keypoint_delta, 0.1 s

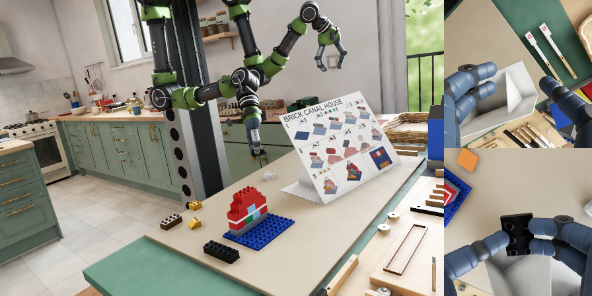R 63 295 994, 0 100 1, 0 -1 100, 18, tips 0 -17 129, 12 18 130, -12 18 131. L 443 90 1368, 0 100 0, 100 0 5, 46, tips 0 32 146, 12 -30 146, -12 -31 147. Base. Camera 467, -4 25 97, 99 17 0

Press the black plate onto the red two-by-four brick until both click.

R486504461495499513504499483t500510495i500493498m500493497 L500500500t500500500i500500500m500500500 B500500500
